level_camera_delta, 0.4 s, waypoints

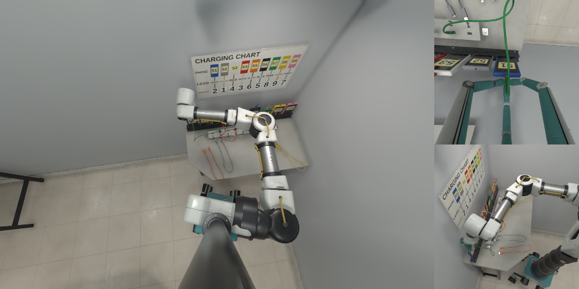R -172 894 555, -9 95 29, -95 -17 27, 5, tips 0 -10 198, 9 7 199, -5 3 196. Base. Camera 1078, 0 93 36, 100 0 0

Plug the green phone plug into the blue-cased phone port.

R501500500500500500496t500513495i488481492m505498498 B500500500
